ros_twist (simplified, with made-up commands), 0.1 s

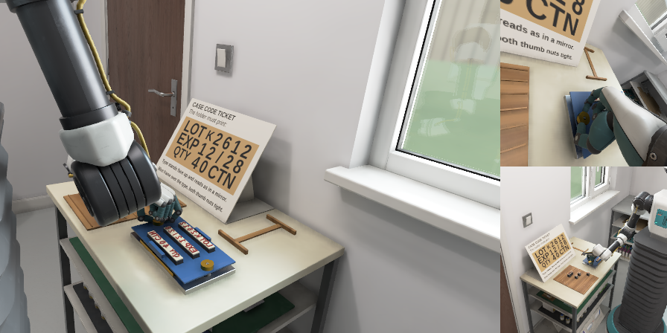R 212 -432 27, 0 0 -100, -50 -87 0, 12, tips 17 28 108, 20 64 108, 7 45 62, -10 42 56, -22 42 51. Base. Camera -513 -194 458, 78 -53 -33, -52 -85 11

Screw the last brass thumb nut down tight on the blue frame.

twist: {linear: {x: 0.003, y: -0.003, z: -0.008}, angular: {x: 0.00, y: 0.00, z: 1.14}}
gripper: {position: 0.018}
thumb: {thumb_x: 0.000, thumb_y: -0.035, thumb_z: 0.011}
index: {index_x: -0.004, index_y: 0.033, index_z: 0.002}
middle: {middle_x: 0.000, middle_y: 0.000, middle_z: 0.012}
ring: {ring_x: 0.000, ring_y: -0.011, ring_z: 0.010}
little: {little_x: 0.000, little_y: 0.000, little_z: 0.000}
cmd_vel: {linear: {x: 0.000, y: 0.000}, angular: {z: 0.00}}
